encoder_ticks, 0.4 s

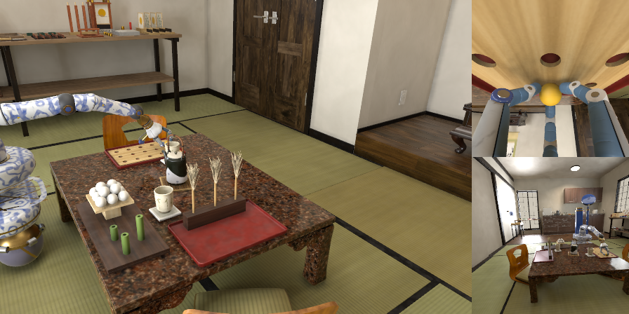R joints 6 78 16 35 -22 31 -52, 864 -9 357, 61 0 -79, 39 87 31, 34, tips 0 -25 146, 22 13 146, -22 12 146. Torso joints 45. Base. Camera 161 -1752 1099, 50 76 -40, 84 -54 2
2111,2933,2232,2448,1796,2397,1454,34,0,-25,146,22,13,146,-22,12,146,45,0,0,2048

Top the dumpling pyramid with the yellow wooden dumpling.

2115,2901,2225,2493,1796,2385,1467,19,0,-21,145,18,10,145,-18,10,145,45,0,0,2048
